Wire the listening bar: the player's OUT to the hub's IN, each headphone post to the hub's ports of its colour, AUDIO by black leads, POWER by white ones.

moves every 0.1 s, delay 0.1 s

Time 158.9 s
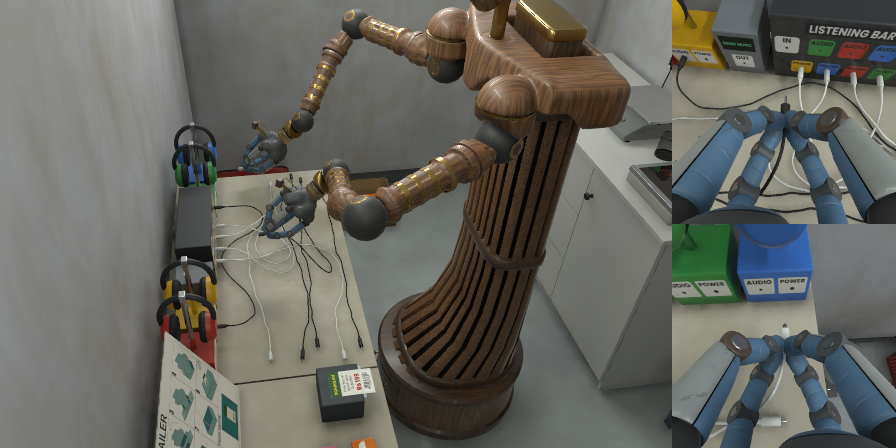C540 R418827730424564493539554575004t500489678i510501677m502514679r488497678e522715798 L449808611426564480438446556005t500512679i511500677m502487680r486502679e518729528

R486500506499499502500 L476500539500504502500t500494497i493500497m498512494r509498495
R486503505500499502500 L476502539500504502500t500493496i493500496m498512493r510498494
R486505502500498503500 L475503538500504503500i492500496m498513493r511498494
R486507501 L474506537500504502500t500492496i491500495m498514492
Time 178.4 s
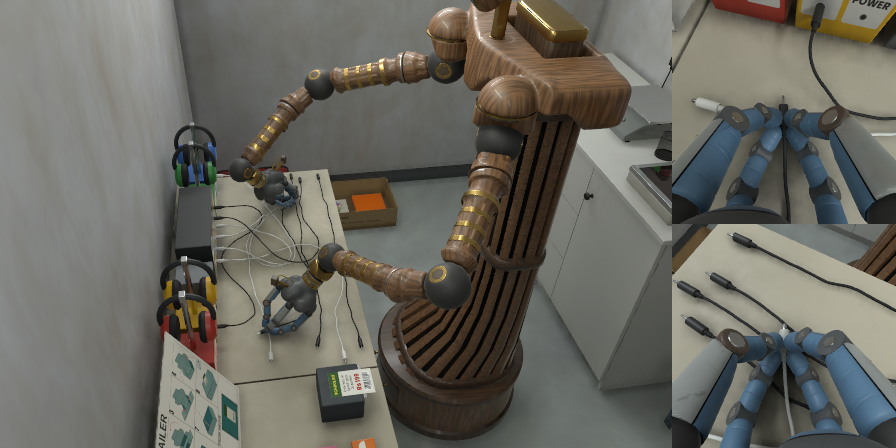C540 R459844702555572543503549413010t500486679i513500679m502516679r485498679e488745737 L453844544436572472425450544008t500514680i515500680m502486679r486502679e566753496

R501502500t500507496i489500494m498489495r511502494 L502502502t500498500i497500500m497502500r502497500
R501501500t500511495i485500492m498485492r515502492 L502501501t500498500m496503500r502497500
R501499500t500509495 L501499501i499500499r502497499
R501494500e498495497 L501495501t500494497i492500495m497508496r508497496
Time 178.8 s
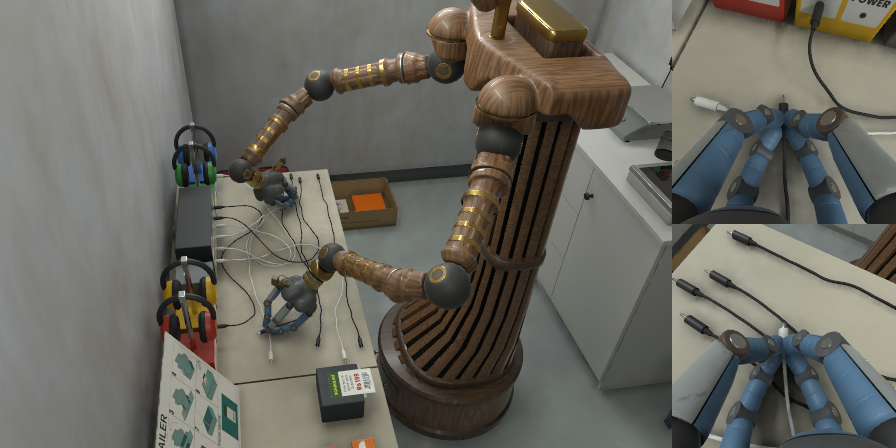C540 R459845702555572543503549413003t500489677i509499677m503512677r487497678e488746736 L453845544436572472425450544006t500513679i513500680m503487679r487503679e566753496

R501487501500498500500t500506496i489500494m497490494r512503493e497490499 L501488502500501499500t500492496i489500494m497511494r512497494
R501478501500492500500t500505497i490499494e494475498 L500479506500508500500t500499500i499500500m498502499r502498499
R502474501500487500500t500506497i489500493m497489494r512503493e492469495 L499473510500513500500t500502501r501497500
R502481500500490500500i488499493r513503493e495481495 L501481507500510500500i502500501m496502499r502496499
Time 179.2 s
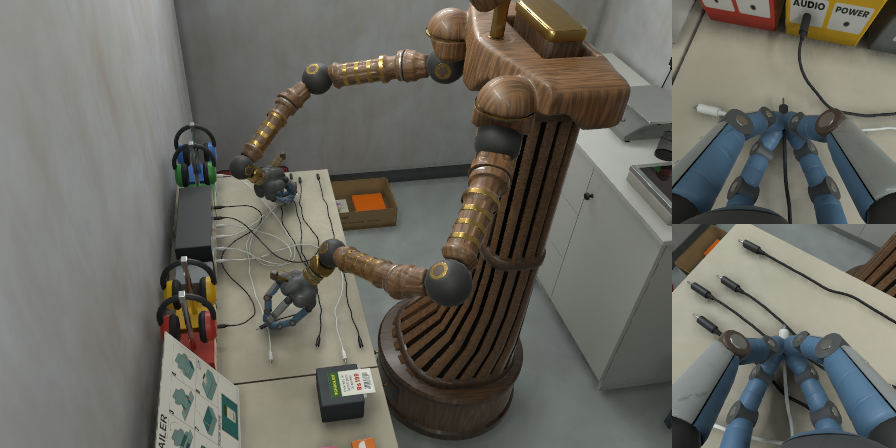C540 R459840702553572545508549413002t500490677i509501677m503511677r488497677e487740737 L453840546435572475427451548003t500510678i510500678m503487679r487503679e566749494

Rt500507496e498496495
Rr514503492 Lm496504498r504496498
Lm496505498r505496497
Rt500499501i500499500m497500500r502503499 Lm496506498
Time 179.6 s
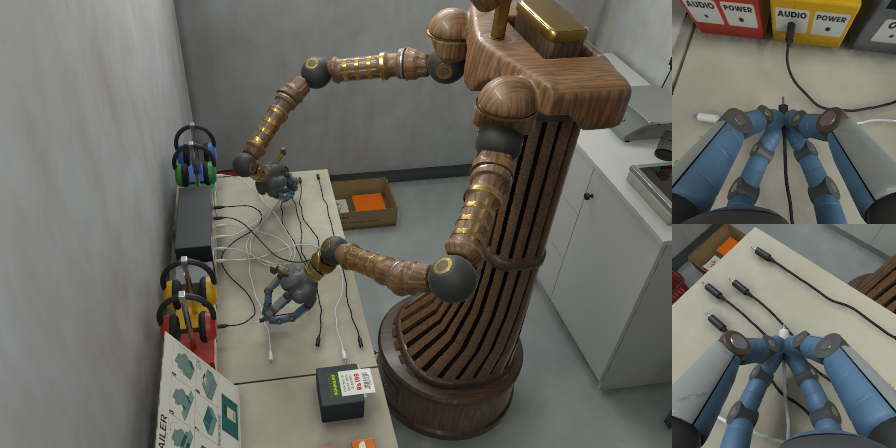C540 R459835702548572550516549414002t500490677i509501677m503512677r487497678e485734736 L452836547433572481432451554008t500512679i512500679m501485680r485501680e567744492

Rt500503499i495499497m498495497r507503496 Lr506496497
Rt500507496i489500493m498489493r513502492 Lm496507497
Rt500509495i486500492m498486492r516502491 Lm496507496r507496496
Lr508495496
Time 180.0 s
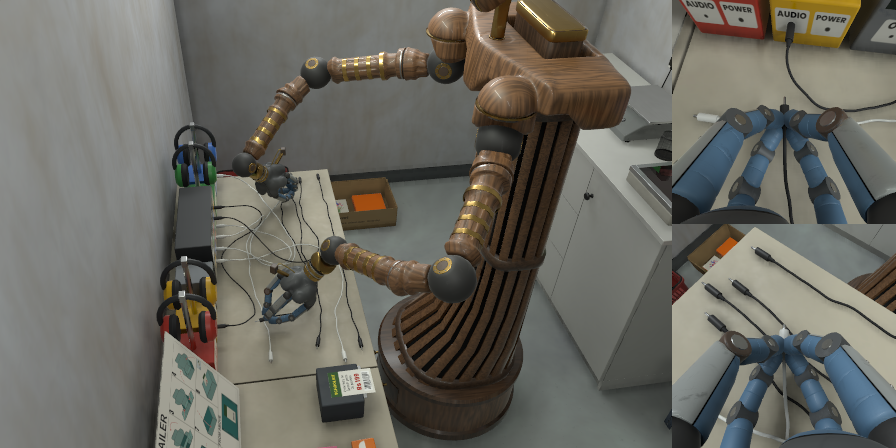C540 R459835702549572550516549414004t500489678i510500678m502513678r486498678e485734736 L453835547433572481432451554007t500512679i512500679m501486681r485501680e567744492

L500499501m496508496
R499499501500497501500 L500496504m496508495r509495495
R495497500501490501500r514502492 L499490510m496509495
R491495500501484501500 L498485516499501501500r510495495
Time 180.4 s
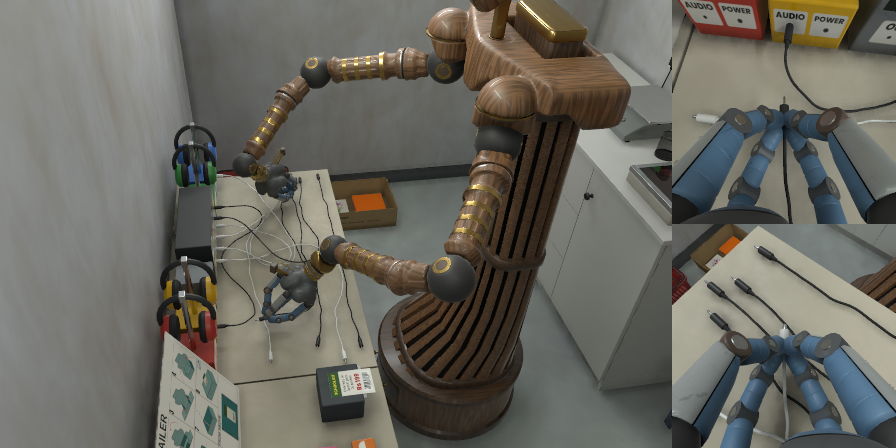C540 R459835702547572551517549415004t500490677i510501677m502513678r487498678e485734736 L452835548433572481432451554007t500512679i512500679m501486680r485501680e566744492

R489495499501482501500 L498483518499501502500r510494495
R489496500502482501500 L498484517m495510495
R489496501502482501500e496490485 L498484518500501501500m495510494r511494494
R489495500502482501500 L497484518500502501500
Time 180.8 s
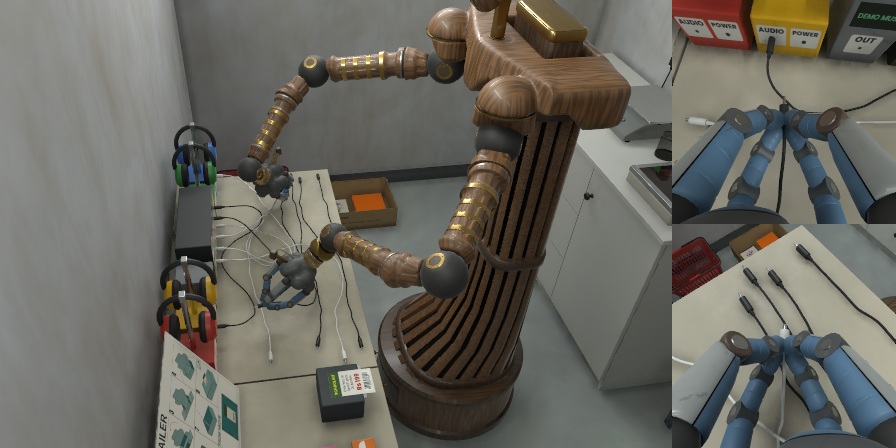C540 R453833702532571563537551423004t500490677i510501677m502513678r487498678e484731732 L451829555432571481433450555007t500512679i512500679m501486680r486501680e562742493

R489495500501482501500 L497484518499501502500m495511494
R489496500501482501500 L498484519499501502500m494511494r511493494
R489496501501482501500 L497484520m494512494e488501506
R490495501501482501500 L496485519500501501500r512493493
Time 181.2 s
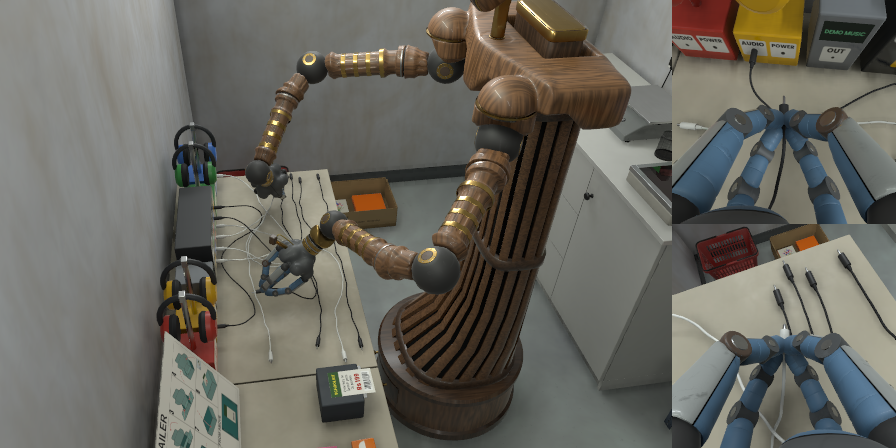C540 R446832703511569571558554439004t500490677i510501677m502513678r487498678e483725729 L450821563430569482435449557007t500512679i513500679m501486680r486501680e558740495

R489495500501482501500 L497487520500501501500m494512493
R489496501502482501500e499489496 L497486520499501502500m494513493r513493493
R489496501502482501500e499486496 L496487521m493513493r513492493
R490496501501482501500 L496488520500501501500
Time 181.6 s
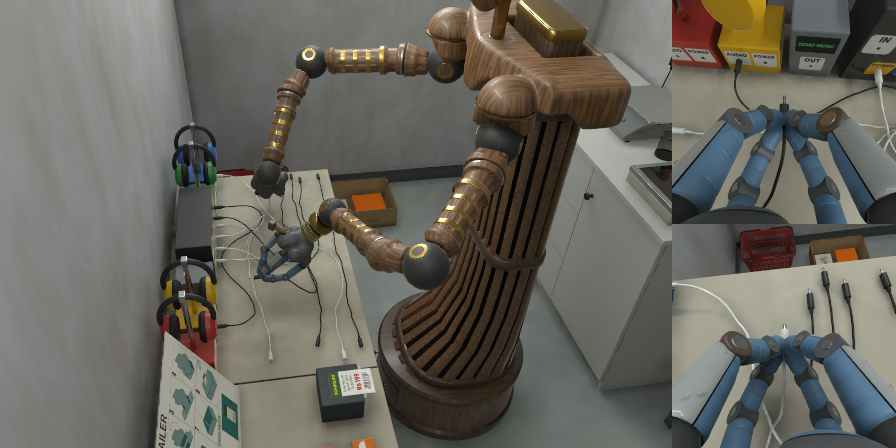C540 R440830703490568573572555458004t500490677i510501677m502513678r487498678e482720728 L448815572428568483437448558006t500512679i513500679m501487680r487501680e553740498

R490497501501482501500 L496489521500501501500m493513492r513492492
R489496501501482501500 L496489521499501502500m493514492r514492492
R489496501501482501500 L495491523
R489496502501482501500e501498512 L495493522500501501500m492514492r514491492
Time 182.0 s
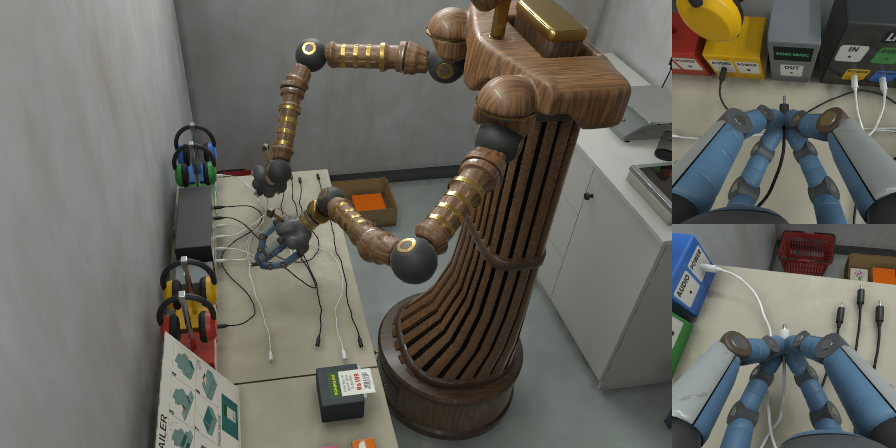C540 R434828703470566569580557480004t500490677i510501677m502513678r487498678e482715729 L446811581427566484439447559006t500512679i513500679m501487680r487501679e546739503

R489497501501482501500e503505519 L495494522500501502500
R489498502501483501500 L494494522500501502500
R489498501501482502500e505507523 L494495523m492515491r515491491e489502508
R488497501501482502500e507512528 L494497523499501501500m491515491e483505517
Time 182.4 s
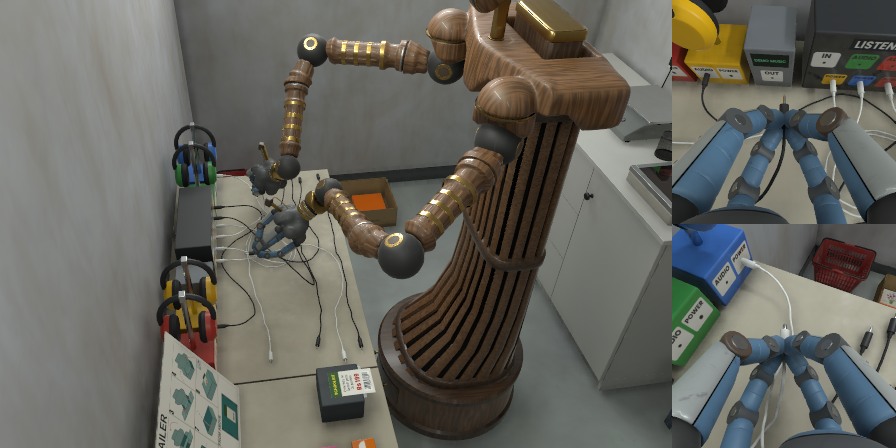C540 R428827703452564559581558504004t500490677i510501677m502513678r487498678e483713736 L443809591426565485441446560006t500513679i513500679m501487680r487501679e539741508

R489498502501482501500e507509525 L493498523499501502500r515490491
R488499502501482501500e506502520 L493500523m491516491r516490491
R488499501501482501500e507501521 L492499521500501502500
R489500501501482501500e509506525 L492501521m491516490r516490490
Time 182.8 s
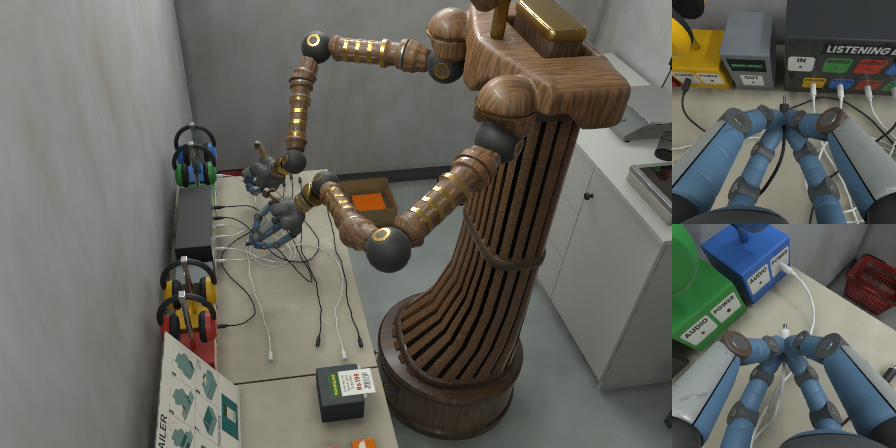C540 R422827703437563546577558526004t500490677i510501677m502513678r487498678e487715747 L439808600424564486442445561006t500513679i513500679m501487680r487501680e532743515

R489500501501482501500e511509528 L492501521499501501500m490517490
R488501502501481501500e513511530 L492502521499501502500r517489490
R489503502501481501500e514513529 L491504521500502502500r517489490
R489504501501482502500e513509526 L490506519m490517490
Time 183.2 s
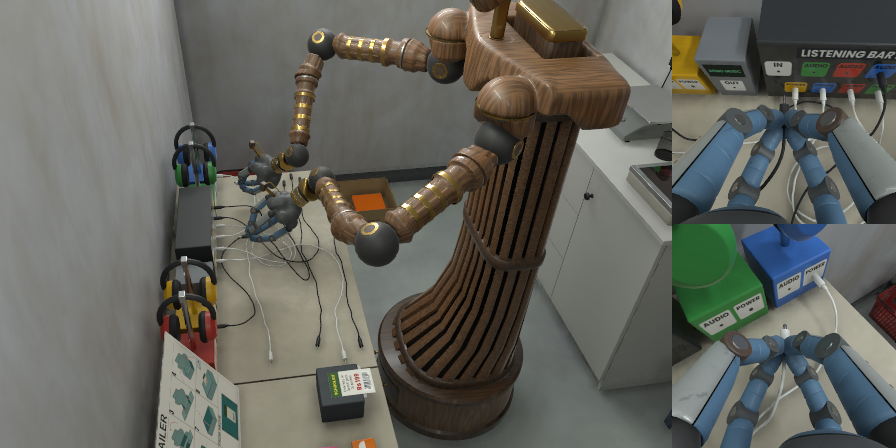C540 R416827702426561528566558548004t500490678i510501677m502513678r487498678e491718758 L435809610423562486445444562006t500513679i513500679m501487680r487501680e526745523

R489505500501482502500e512505523 L489507517500501501500m490518489r517489489
R490506500501481501500e514509524 L487508515500501502500
R490506500501482501500e515510524 L485508512500501502500m489518489r518489489
R491508501500482501500e513511519 L485510509500501502500
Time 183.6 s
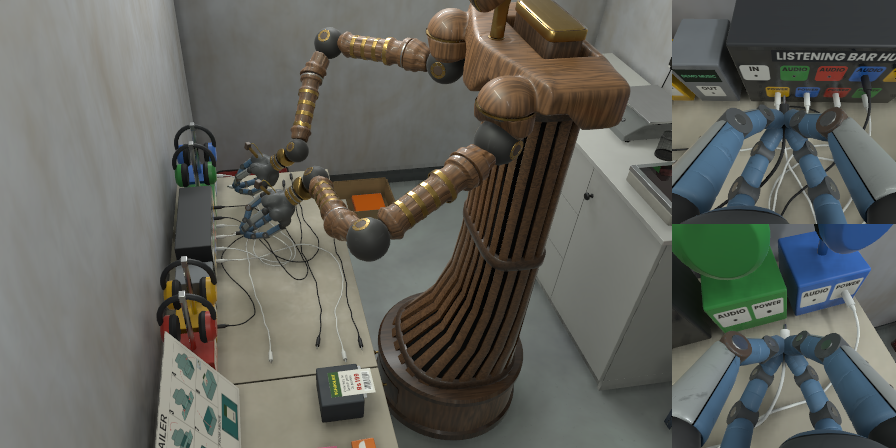C540 R411830702420560508550557565004t500490678i510501677m502513678r487498678e497721769 L429813617421560487447444563006t500513679i513500679m501487680r487501679e522748530

R492510500500481501500e514513519 L485512506m489519488r518488489
R492510500501484501500e513517516 L484513502500501501500r518488488
R492509500500491500500e506514506 L483512500
R494508499e500511498 L486511499r519488488
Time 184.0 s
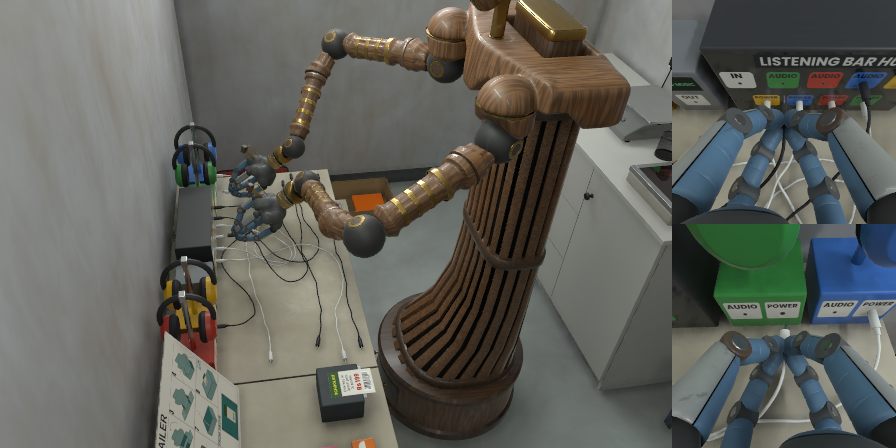C540 R407835701420559490532557576004t500490678i510501677m502513678r487498678e503725777 L421819620420559488448443564006t500513679i513500679m501487680r487501679e519750536

L494506498m488519488
Lm488520488r519487488
Lm488520487
hold
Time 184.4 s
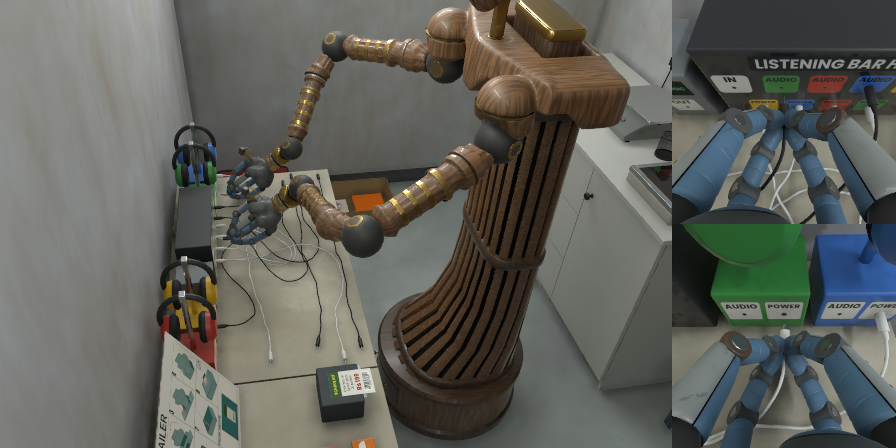C540 R405836701420559489531557576004t500490678i510501677m502513678r487498678e504728778 L418821620420559488448443564006t500513679i513500679m501487680r487501679e518751537

L501499499
Lr520487487
R500499498 L500500498m487520486
Lm487521486r520486487
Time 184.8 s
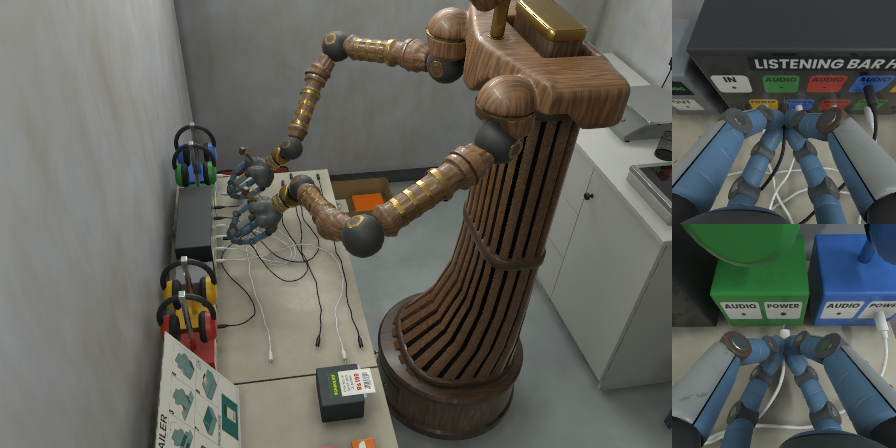C540 R405836701420559489531557576004t500490678i510501677m502513678r487498678e504728778 L418821620420559488448443564006t500513679i513500679m501487679r487501679e519751537

R501499498 L501499498
hold
hold
R494499498 L496499497500500498500r521486486
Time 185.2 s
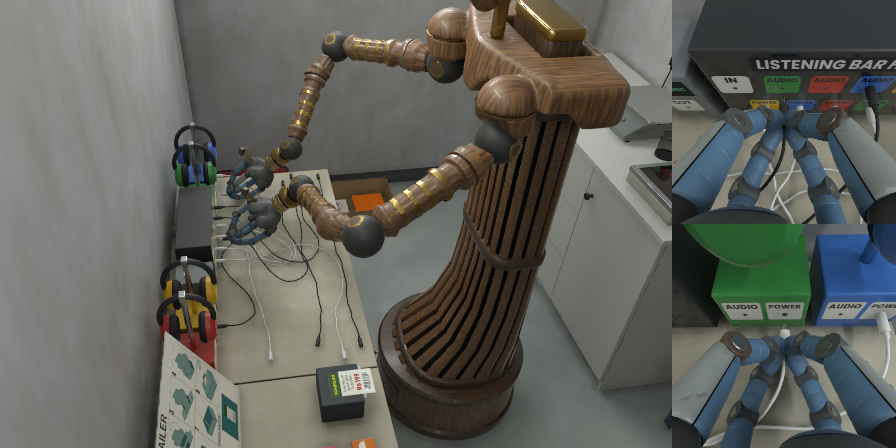C540 R405836700420559489531557576004t500490678i510501677m502513678r487498678e504728777 L418821619420559488448443564006t500513679i513500679m501487679r487501679e519751537

R488499497 L491500495501500496500m486522486
R490501497 L491501496
R495503498 L495502498m486522486r521485486
R498502499 L498501499m486522485r522485486
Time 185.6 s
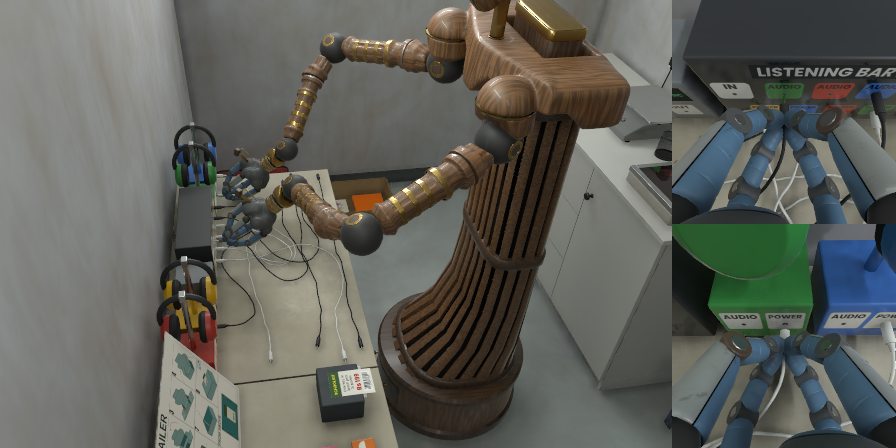C540 R401837700420559488531557576004t500490678i510501677m502513678r487498678e502728775 L415822618422562489446444563006t500513679i513500679m501487679r487501679e518750538

hold
R499496499 L500497499m486523485
R498496499 L499497499r522485485
R498497499 L499498499m485523484
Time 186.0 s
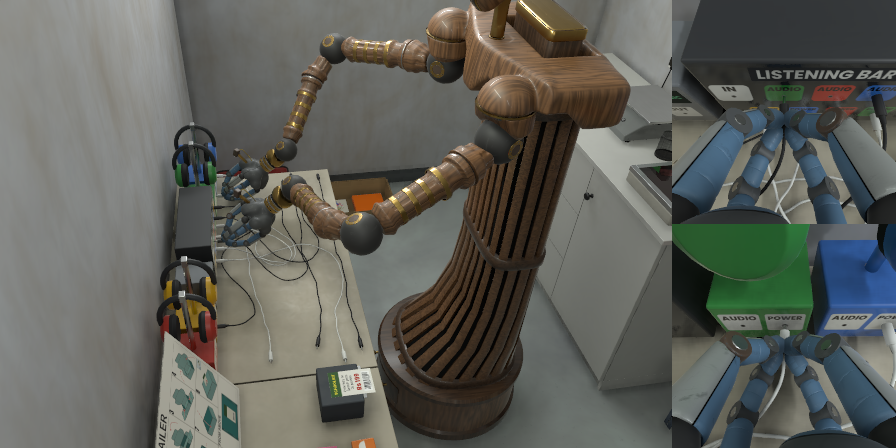C540 R400837700420559489531557576004t500490677i510501677m501513678r487498678e502728774 L414822618422562489446444563006t500513679i513500679m501487679r487501679e518750538

R498499499 L499500499
hold
Lm485524484r523484485
Lr523484484
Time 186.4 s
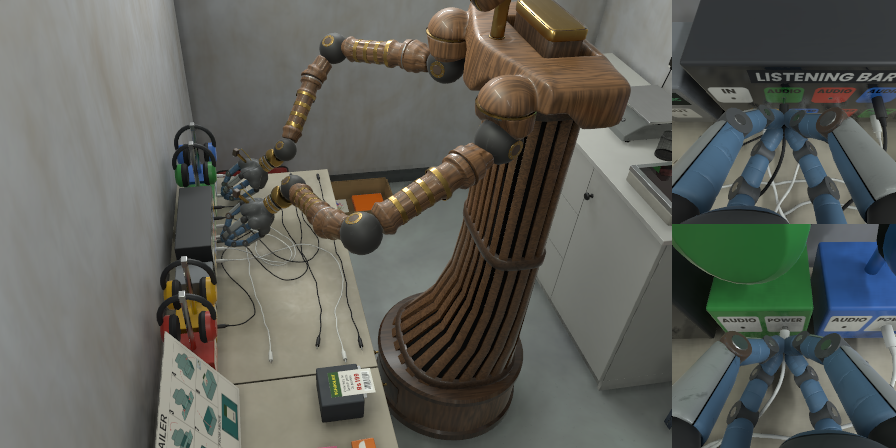C540 R400837700420559489532557576004t500490677i510501677m501513678r487498678e501728774 L413822618422562489446444563006t500513679i513500679m501487679r487501679e517750538

hold
L500499499m485524483
R499498499 L498498499
R498497500 L496497498m484525483
R497497500 L495498497r524484484
R495498500 L495499497m484525482r524484483
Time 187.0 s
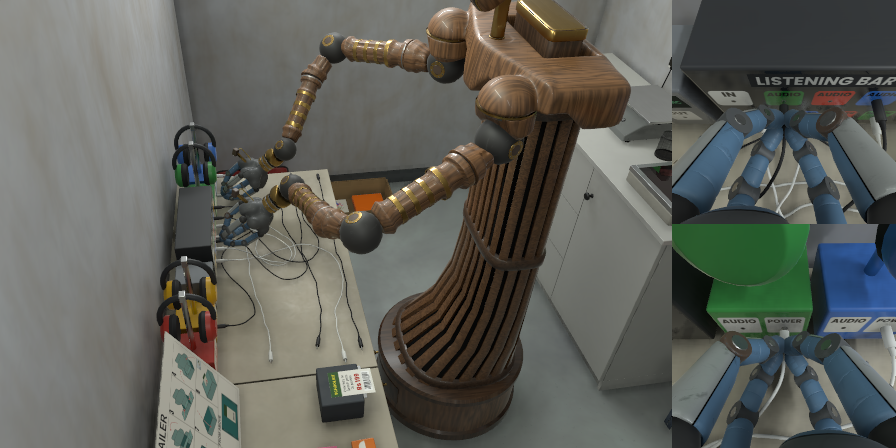C540 R400837700420559488532557576004t500490677i510501677m501513678r487498678e501728774 L412821618423562489446444563006t500513679i513500679m501487679r487501679e517749538

R494498499t500507496i488499493 L494499497
R493499499t500503498i494499497m499493496r508502496 L493499497
R492499499t500502498i495499497m499493497r507502496 L492499497r525483483
R492499499m499493497 L492499496m485526482
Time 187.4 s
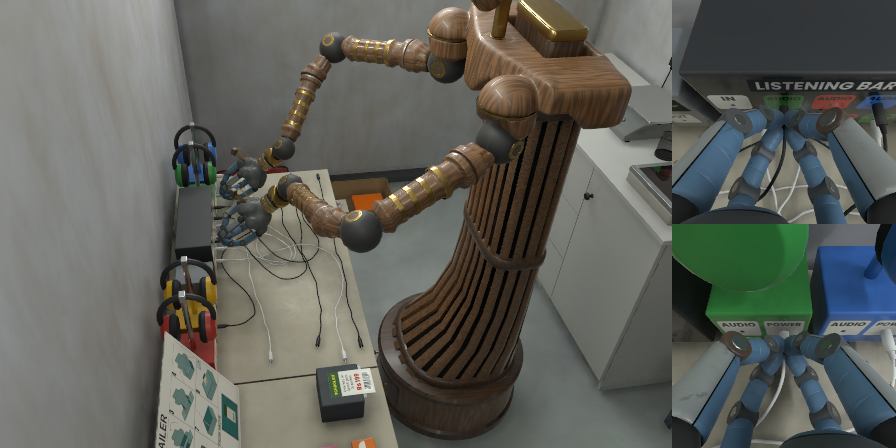C540 R399836700420559488532557576004t500490678i510501678m501514678r487498678e501727773 L411821618423562489446445564006t500513679i513500679m500487679r487500679e517749539

R492498499 L492499496r526484482
R491498499t500503499 L491499496m485527481
R491499499 Lm485528481
hold
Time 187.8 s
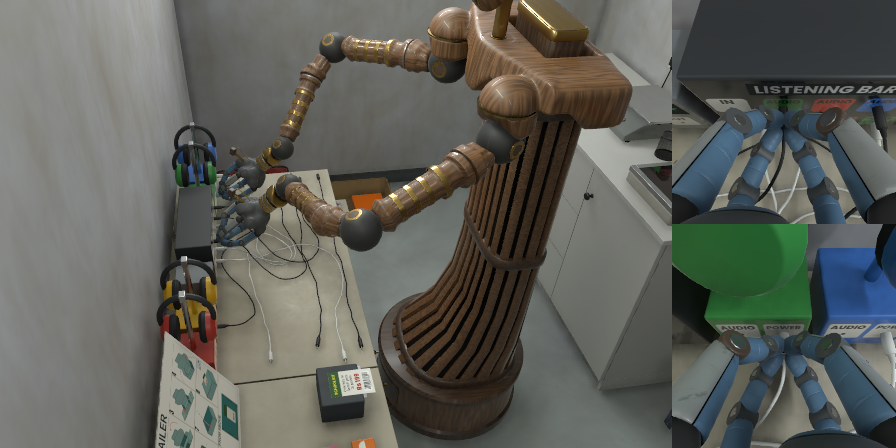C540 R398836700421560488532557576006t500489678i510501678m500515678r485499678e500727773 L410821618423563489446445563008t500513679i513500679m500485680r486499680e516749540

Lm485530480r527486481
hold
Lt500502500i502500500m485527480r525486481
R495499499t500499500i499499499m500497498r504501498 L495499496t500508500i508500500m485521481r518486482
R497499499t500491501i508499501m500504500r496501500 L498499497t500512500i512500500m485514482r512486483
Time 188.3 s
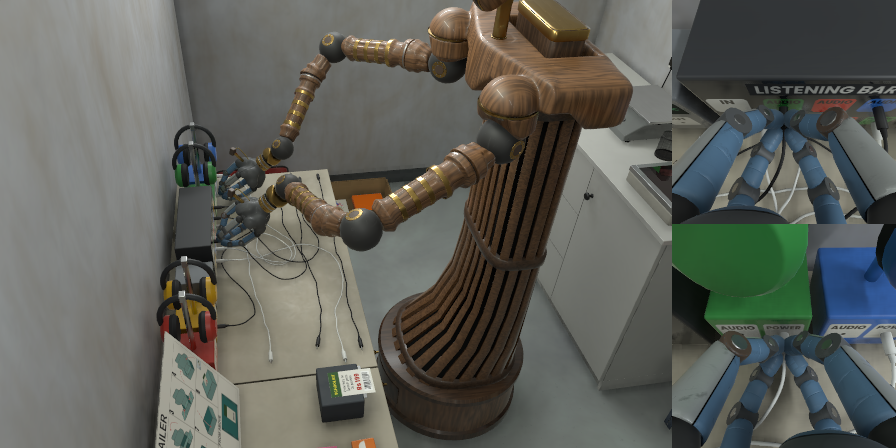C540 R398836700421560488532557576006t500489678i510501678m500515679r486499678e500727772 L410821618423563489446445563009t500514679i513500679m499485679r486499679e516748540

R499500500t500487501i514499501m500510500r490501500 L501499499m486512483r510486484
R501499500t500488501i513500501m500510501r489500501 L504499500m488511486r510487487
R503499500i509500501m499510501r489500502 L506498501m489510489r509487490
R505497500m500504501r495500501 L507497500t500503500m489509492r508488493
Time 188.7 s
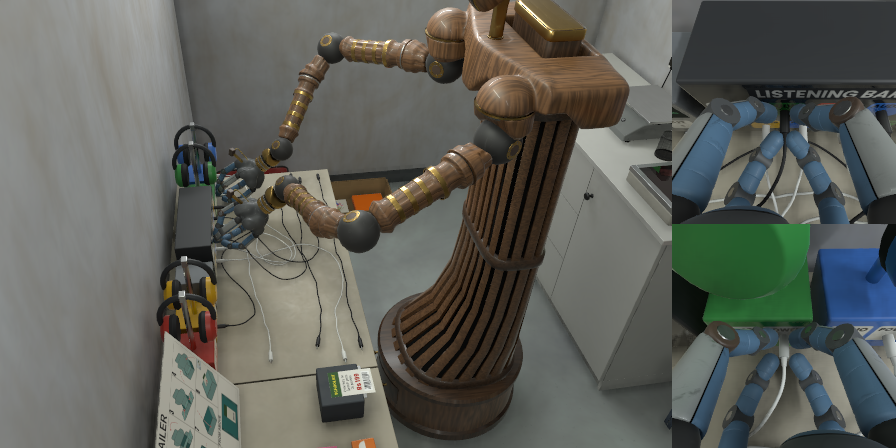C540 R397837700420560488532557576025t500477679i521500678m500522678r478500678e500727773 L409822617423562489446444563020t500523679i524500679m497484673r482498673e516749539

R505492500m500501500r499500500 L507493500t500502500m490507495r507489495
R504488500m500499500 L508489501m491506496r507490496
R505483500 L509483501m491506497r507491497
R508478500r501500500 L510477501m492505498r507492497
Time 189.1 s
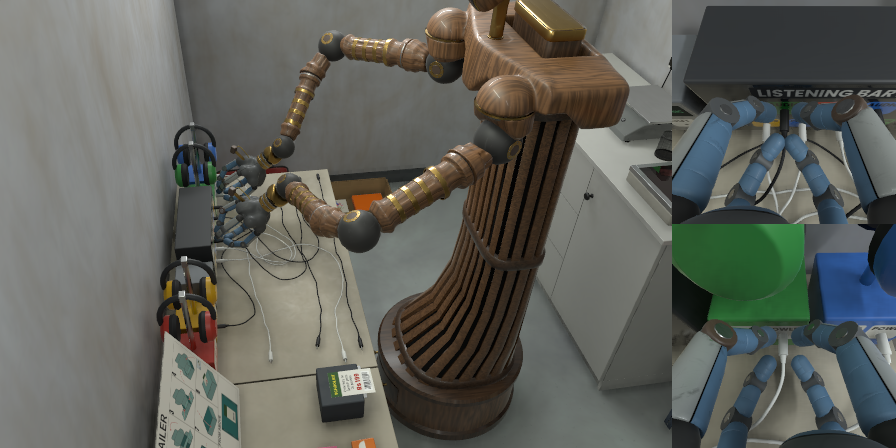C540 R399834700420559489531557576031t500475679i525500679m500526679r474500679e501725774 L411819617422562489446444563025t500526679i525500679m492481673r478492675e516748538

R517471501 L518470502m494506498r509494496
R528467503500502499500 L526465499501498499500m501499502r508499497
R537473505499508497500 L527476485502493497500m505494505r501505501
R542483504498514494500 L525489471503488494500m506493505r499507502
